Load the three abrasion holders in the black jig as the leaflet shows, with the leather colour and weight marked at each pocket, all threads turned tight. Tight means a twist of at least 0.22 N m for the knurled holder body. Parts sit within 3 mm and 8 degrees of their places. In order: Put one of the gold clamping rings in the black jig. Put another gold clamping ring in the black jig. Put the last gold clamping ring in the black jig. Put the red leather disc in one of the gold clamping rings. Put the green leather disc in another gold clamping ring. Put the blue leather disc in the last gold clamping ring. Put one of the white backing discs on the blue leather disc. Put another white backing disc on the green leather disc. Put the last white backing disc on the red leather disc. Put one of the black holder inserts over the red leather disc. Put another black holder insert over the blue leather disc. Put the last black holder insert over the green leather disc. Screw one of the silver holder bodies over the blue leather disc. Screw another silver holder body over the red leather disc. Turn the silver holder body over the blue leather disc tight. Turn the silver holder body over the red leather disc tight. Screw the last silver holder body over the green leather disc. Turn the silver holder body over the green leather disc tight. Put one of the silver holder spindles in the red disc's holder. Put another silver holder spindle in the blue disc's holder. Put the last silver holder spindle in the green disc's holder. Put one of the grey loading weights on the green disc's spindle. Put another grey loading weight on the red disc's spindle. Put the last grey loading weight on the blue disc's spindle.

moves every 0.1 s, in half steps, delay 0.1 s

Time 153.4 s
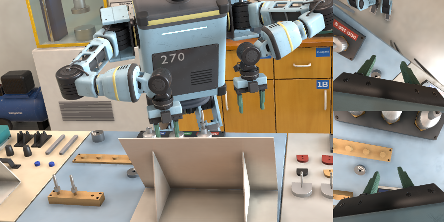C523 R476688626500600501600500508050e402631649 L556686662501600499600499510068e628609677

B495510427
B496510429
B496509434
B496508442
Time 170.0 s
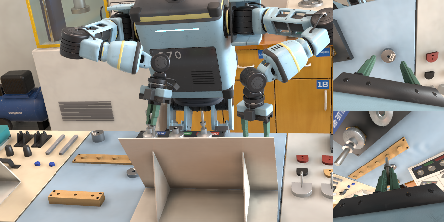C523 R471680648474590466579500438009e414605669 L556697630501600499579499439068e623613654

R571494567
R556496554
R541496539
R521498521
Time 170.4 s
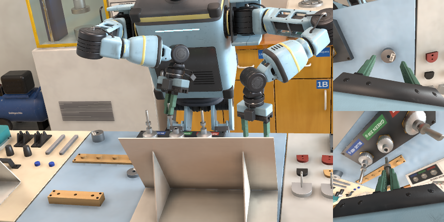C523 R485678661474590467578500438009e427606665 L557697630501600499579499439068e623613654

hold
R500500500
hold
hold
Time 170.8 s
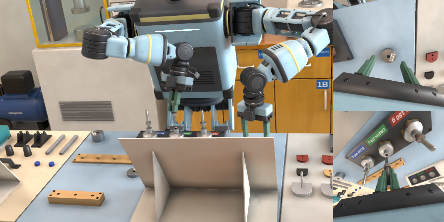C523 R486678663474591467578500438009e428606665 L556697630501600499579499439068e623613654

hold
hold
R499510496 L500516500
R499520493 L499532499
R499522496 L499544499
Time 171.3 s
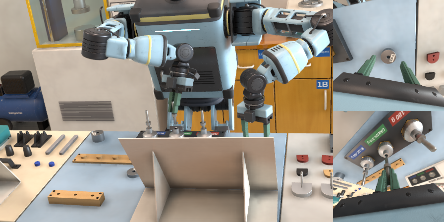C523 R486680662474591467578500438009e428607665 L556701630501600499579499439068e622614653

R501518499 L499546499
R500518500 L500540500
R500518500 L500530500
R500510500500500500500 L500516500
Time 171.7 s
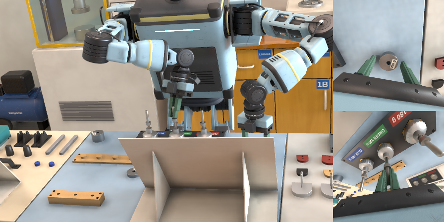C523 R486684662474591467579500438009e429610665 L556709629501600499579499439068e620618651

hold
L500500500
L500500500500500500460
L500500500500500500460
L500500500500500500460
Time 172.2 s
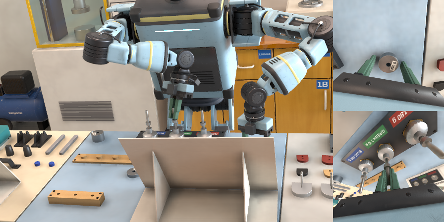C523 R486685662474591467579500438009e429610664 L556710629501600499579499439062e620618651

L500500500500500500460
L500500500500500500490
L500500500500500500490
L500500500500500500490
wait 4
R501506501
R501514501
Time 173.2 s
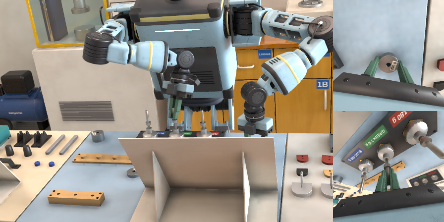C523 R486685662474591467579500438009e429610664 L556710629501600499579499439049e620618651

R500514500
R500510500
hold
R500502500500500500521 L500496500
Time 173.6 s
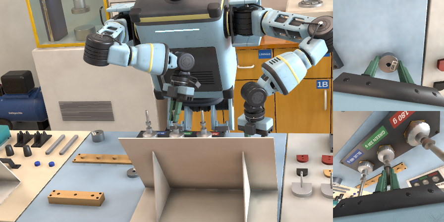C523 R486687662474591467579500438009e429612664 L556710629501600499579499439049e620618651

L500480500
R500498500 L496458501500496500500
R501480501 L479440510500482500500e500472500
R499460499500500500503 L462430518500468500500e487470490
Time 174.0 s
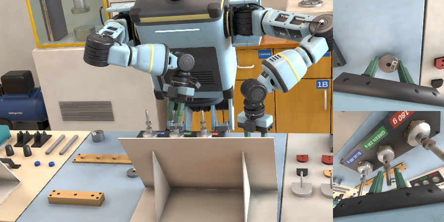C523 R486687662473591467579500438030e429611664 L556704630501600499581499441049e621615652

R486454486503500497500 L445430523500456500500e475474480
R472462469507500496507 L435438530501446501500e465480473
R457486450511500492500 L427442532501442501500e454478467
R447516437514500489506 L425448534503438500500e444478463
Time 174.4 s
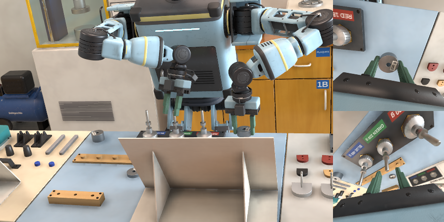C523 R482678657476592470579500438040e419606667 L543690636500600499596499473049e614610646

R443534433516500487500 L423448533500438500500e438476462
R443540433516500487506 L425450534500438500500e435474465
R443542433516500487500 L426450536501438501500e431474469
R443540430514500489507 L426448533500436500500e425470472
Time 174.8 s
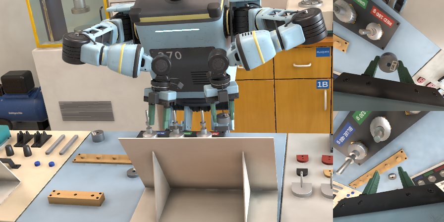C523 R470686642485597481579500438052e405612673 L526679644500600499598500520049e599604639

R443544433514500489500 L426452533501436499500e423470475
R444542431516500487506 L423450533500438500500e420466481
R446540433514498486500 L426452533500438500500e418464488
R447538434513498487503 L426452533500436500500e422464492
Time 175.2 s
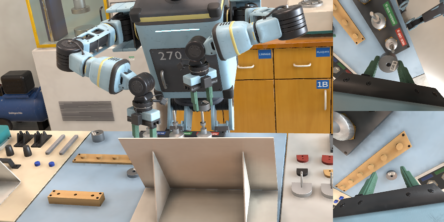C523 R457695627494600493579501438065e401619675 L510668651501600499578500563049e581597634

R457532450511500492500 L425460534501438501500e419466498
R471520464507500493500 L426472533499438501500
R486510483 L433502532500442500500
L443532528500452500500
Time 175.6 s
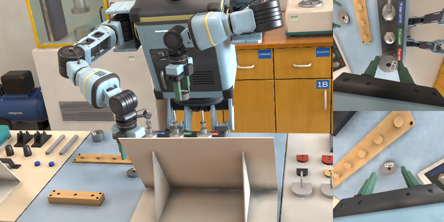C523 R448701617501600501579500438068e402624675 L494661659500600499541501591049e563591634

L464546518500470500500
L486542505499488501500
L499526501
hold
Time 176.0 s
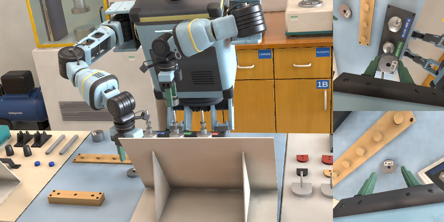C523 R448701617501600500579500439068e402624675 L487670662500600499523501597049e556596634

L500498500500500500500
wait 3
R500500500
hold
hold
R501512499 L501508501
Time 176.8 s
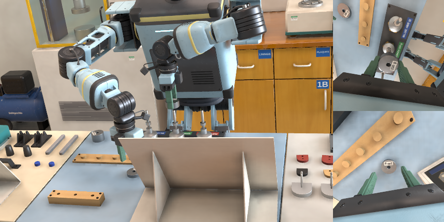C523 R448701617500600500579500438068e402624675 L487671662500600499523501597049e556596634

R501526499 L504520501
R501538499501500501500 L504522501501500499500
R501538499 L500516500
R501534499 L499514501
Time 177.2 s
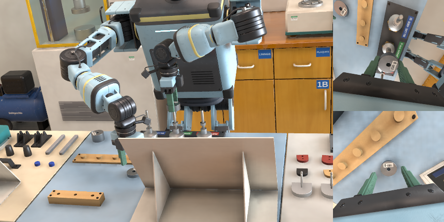C523 R449707617500600501579501438068e404628674 L488675662501600500523500597049e555598633

R500526500 L500512500
R500514500 L500506500
hold
hold
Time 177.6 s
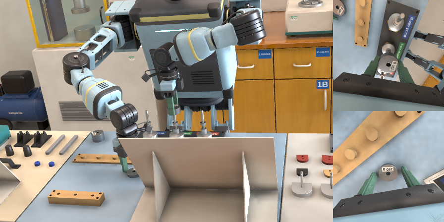C523 R449712617500600501579501439068e405630674 L487677662501600500523500597049e555600633

R500500500500500500460
R500500500500500500460
R500500500500500500460
R501500501500500500460
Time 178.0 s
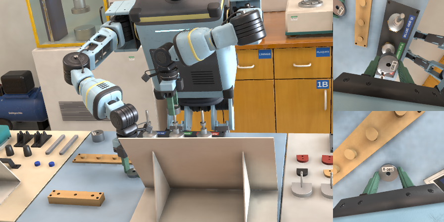C523 R449712617500600501579501439050e405630674 L487677662501600500523500597049e555600633

R500500500500500500490
R500500500500500500490
R500500500500500500490
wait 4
L500512500e497502500
L500526500e496508499
L500534500e493516499
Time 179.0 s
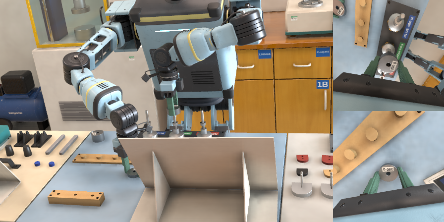C523 R449712617500600501579500439049e405630674 L487679662501600499523500597049e554601633

L500534500
L500528500
L500520500
L500510503
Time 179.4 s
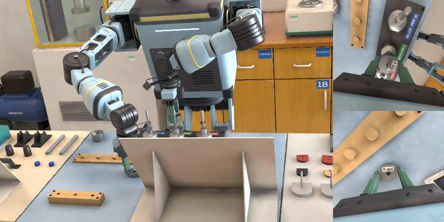C523 R449712617500600501579500439049e405630674 L487686662501600499523500597049e553604633

L499504501500500500521
hold
hold
hold
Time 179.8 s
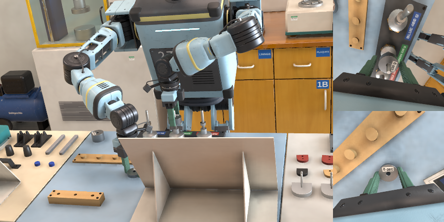C523 R449712617500600501579501439049e405630674 L487687662501600499523500597070e552605633

L501496499
L501480499
R501496501 L504462499500502500500
R504480504 L521448496500514500500
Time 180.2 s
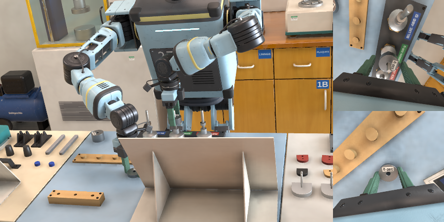C523 R449712617500600501579501439049e405630674 L487684662501600500523500597070e554602633

R511460509500498500500 L543442492500528500500
R532446519500492500500 L562446487501540501500
R553442532500486500500 L578458483500550500500e592474505
R567442540500482500500 L587466480500558500500e599476512
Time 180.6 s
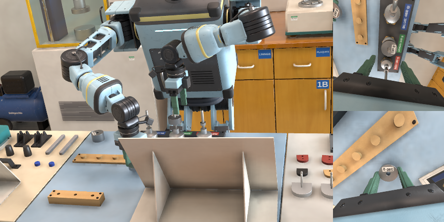C523 R454703620500600500581500442049e404624674 L498673659500600500545500589070e570596633

R573448546500480500500 L588470481500560500500
R576450549500480500500 L589470480500560500500
R579456552501480501500 L589472480500560500500
R579452549500480500500 L589470480500560500500
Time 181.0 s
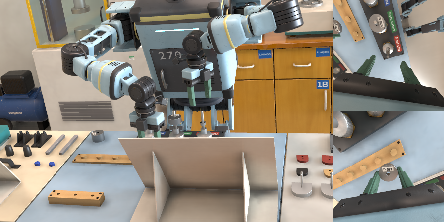C523 R470692630500600500589500455049e408618671 L517666655500600499580501560070e594595639

R580454550501480499500 L589472480500562500500
R580454550501480499500e547470482 L589472480499562499500e598506558
R579454549500480500500 L589472480499560499500e594510562
R579454549500480500500 L588472478499560499500e587518566
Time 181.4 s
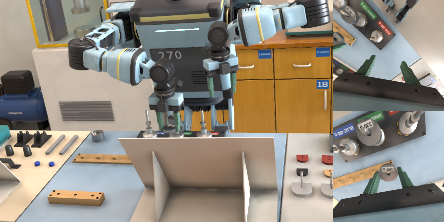C523 R488682641500600500595500469049e418612667 L537659650500600499598501518070e617597651

R580456550500480500500e530486490 L584474480500558497500e576520566
R580458550500480500500e562478487 L568478484500546497500
R576468549501480501500 L545486489500532497500
R560484536501484501500 L524490493499516499500
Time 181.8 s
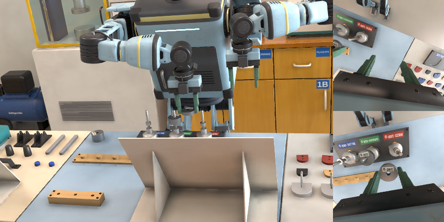C523 R505673652500600500599500484049e431607664 L554654647500600500598500480070e630601663

R541506525501490499500
R520506512501494499500 L499500499
R504502504500498500500 L497500500500500500500
hold
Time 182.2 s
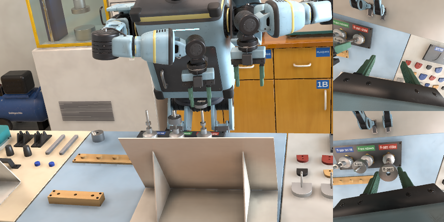C523 R513672656500600501600500491049e437608664 L555654646500600499597499476070e631601664

hold
hold
hold
hold
R500510497
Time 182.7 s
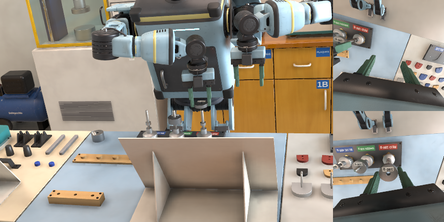C523 R513673656500600501600500490049e436608664 L555654646500600499597500476070e631601664

R501520496499500499500
R500520497
R500516500
R500516500
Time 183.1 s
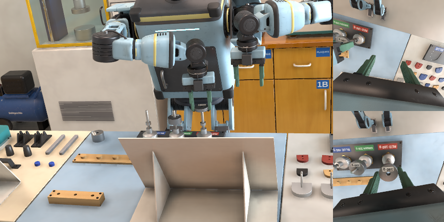C523 R513677656500600500600500491049e436610664 L555654646500600499597500476070e631601664

R500514500
R500508500
hold
hold
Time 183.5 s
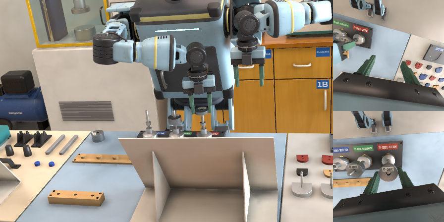C523 R513679656500600500600500491049e437611663 L555654646500600499597500476070e631601664

hold
R500512500
R500526500
R500534500
R500534500
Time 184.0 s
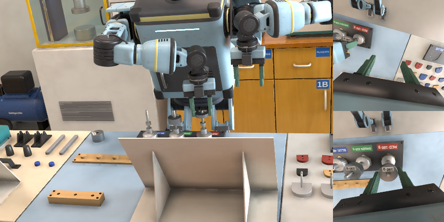C523 R513684656500600500600500491049e437614663 L555654646500600499597500476070e631601664

R500528500
R500522500
R500512503
R501504501500500500521
